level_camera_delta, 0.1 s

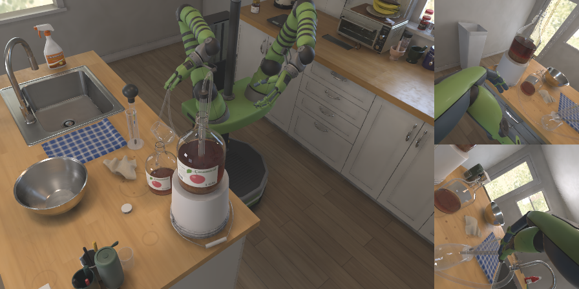R -165 844 1236, -60 80 4, -46 -30 -84, 0, tips 15 35 146, 23 42 141, 8 53 144. L 206 808 1157, -77 63 12, 3 -15 99, 104, tips 15 19 143, 23 -100 144, 6 -101 144. Camera 1125, 3 69 72, 100 -5 0

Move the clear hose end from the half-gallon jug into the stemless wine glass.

R497517500503500497500t503541491i495485491m497478492 L434534491506514497499i500500500m500500500
